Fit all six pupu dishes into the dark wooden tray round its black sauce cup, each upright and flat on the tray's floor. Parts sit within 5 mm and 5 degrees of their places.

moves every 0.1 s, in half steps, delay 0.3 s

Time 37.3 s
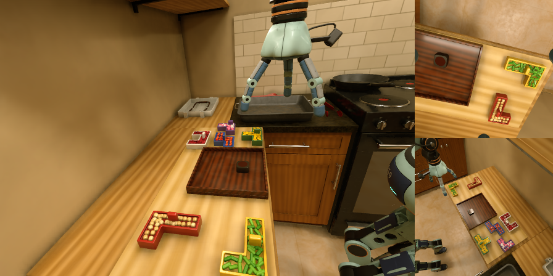C527 R537535351500600500453500412142t500418647i571541647m429541647e621449359

hold
B504502500
B513508500
B526517500
B538524501
B546528501
B548530501
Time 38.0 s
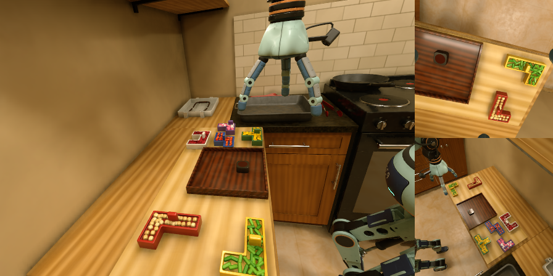C527 R534534350499600500453500412142t500418647i571541647m429541647e618449359

B546529501
B542527501
B534521500
B522514500
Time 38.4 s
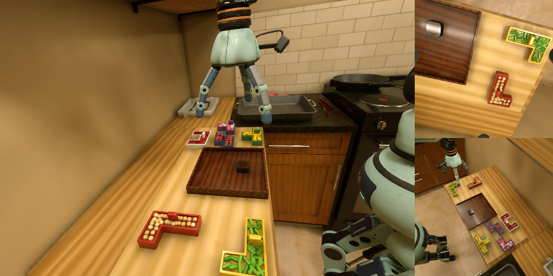C527 R509535348500600500453500412142t500418647i571541647m429541647e597449357

hold
hold
hold
hold
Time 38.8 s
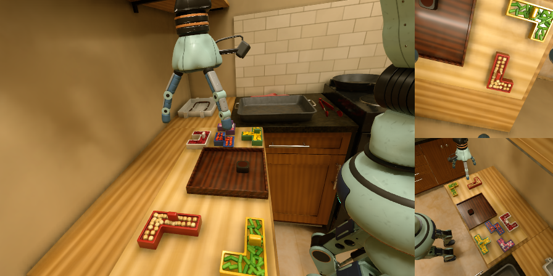C527 R493535347500600500453500412142t500418647i571541647m429541647e579449356

hold
hold
hold
hold
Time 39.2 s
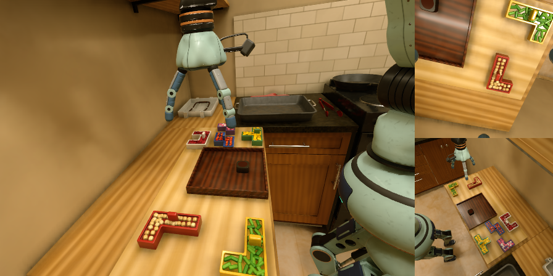C527 R495535347499600500453500411142t500418647i571541647m429541647e579449356

hold
hold
R490516496500498500500t500512500i490494500m510494500
R481534491500496500500
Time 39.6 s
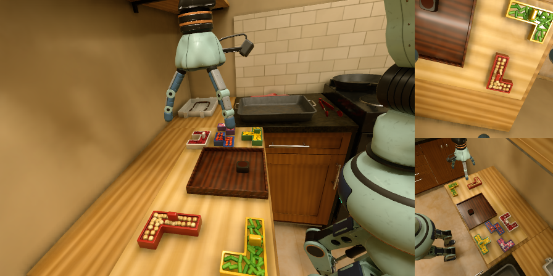C527 R495535347500600500453500411142t500418647i571541647m429541647e579449356

R466558483500492500500t500511500i491495500m509495500
R453576478500488500500t500507499i491495499m509495499
R445590475500484500500t500506500i491495500m509495500
R442600473500482500500t500505500i491495500m509495500
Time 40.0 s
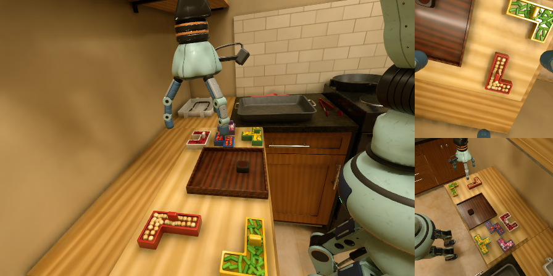C527 R492540345500600500455500410126t500429647i562535647m438535647e576451355

R440602470500480502500t500506500i490494500m510494500
R440602470500480502500t500507500i490494500m510494500
R445594475500484502500t500508500i490494500m510494500
R451584478500486502500t500508500i490494500m510494500
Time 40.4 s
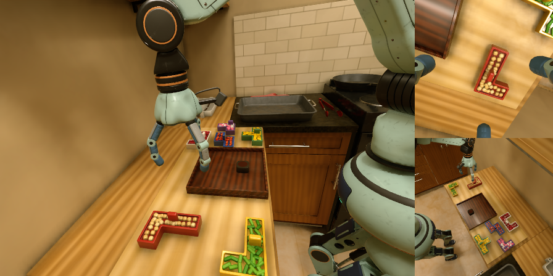C527 R480560340501600500467501406106t500436647i552530647m448530647e560459352

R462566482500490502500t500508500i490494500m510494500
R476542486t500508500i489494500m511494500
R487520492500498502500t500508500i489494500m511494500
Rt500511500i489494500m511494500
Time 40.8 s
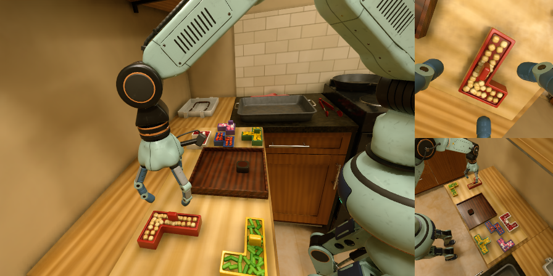C527 R469580335501600500478501402082t500446647i540523647m460523647e545473348

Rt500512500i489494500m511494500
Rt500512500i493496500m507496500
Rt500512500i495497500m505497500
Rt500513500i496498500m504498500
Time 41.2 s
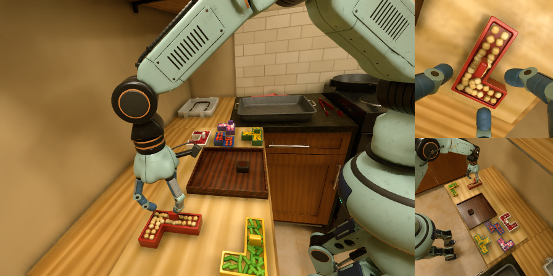C527 R466583333500600500480500402055t500457647i528516647m472516647e541478346

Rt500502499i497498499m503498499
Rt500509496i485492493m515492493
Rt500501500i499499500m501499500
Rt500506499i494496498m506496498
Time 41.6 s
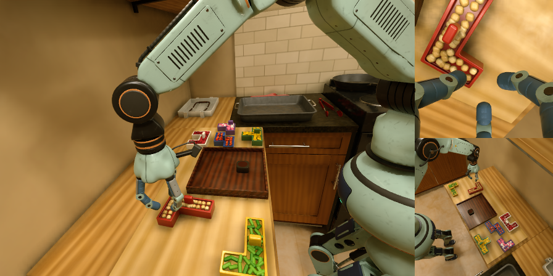C527 R466583333500600500480500402035t500472647i521512647m479512647e541478346

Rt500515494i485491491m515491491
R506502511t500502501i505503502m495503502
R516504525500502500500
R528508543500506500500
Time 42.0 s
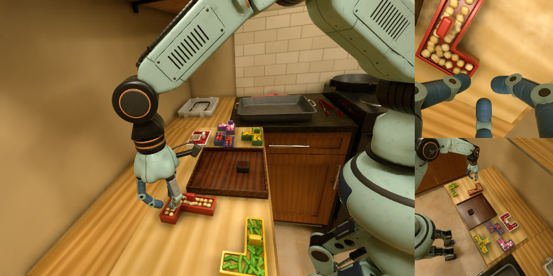C527 R466583333500600500480500402021t500477645i514508645m486508645e541478347

R539510559500510500500
R541512561500512500500
R531508547500508500500
R518504527
